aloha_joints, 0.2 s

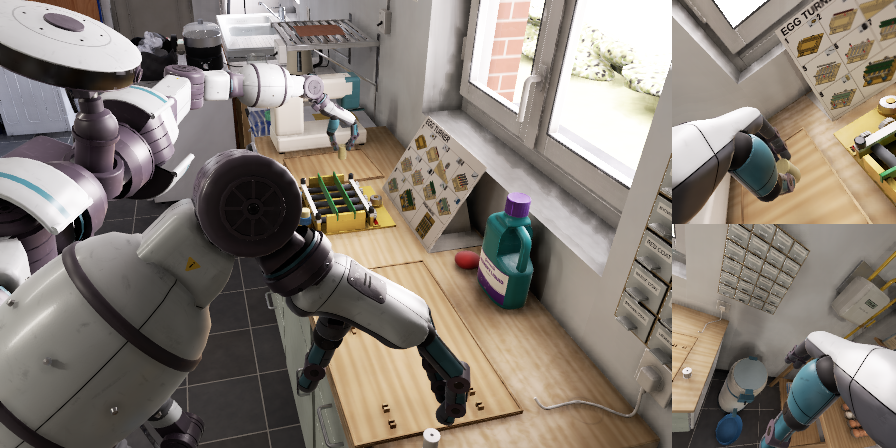R joints 98 72 -46 112 78 -94 34, 622 -423 482, 0 0 -100, 100 0 0, 119, tips 21 -14 152, 30 130 154, 6 130 155. L joints 119 107 -111 66 104 -44 -23, 366 1018 121, 1 2 -100, -91 -41 -2, 23, tips 21 -34 153, 30 -76 155, 6 -77 154. Torso joints 522. Base. Camera 644 -823 922, -14 84 -52, 99 17 1
[2.084, 1.866, -1.941, 1.155, 1.814, -0.769, -0.402, 0.19, 0.021, -0.034, 0.153, 0.030, -0.076, 0.155, 0.006, -0.077, 0.154, 1.708, 1.264, -0.800, 1.947, 1.366, -1.641, 0.588, 1.00, 0.021, -0.014, 0.152, 0.030, 0.130, 0.154, 0.006, 0.130, 0.155, 0.522, 0.000, 0.000, 0.000]

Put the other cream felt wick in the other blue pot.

[2.130, 1.916, -1.920, 1.192, 1.892, -0.872, -0.610, 0.07, 0.022, -0.043, 0.151, 0.029, -0.070, 0.153, 0.006, -0.074, 0.154, 1.722, 1.262, -0.800, 1.945, 1.367, -1.646, 0.587, 1.00, 0.021, -0.013, 0.152, 0.030, 0.130, 0.154, 0.006, 0.130, 0.155, 0.518, 0.000, 0.000, 0.000]
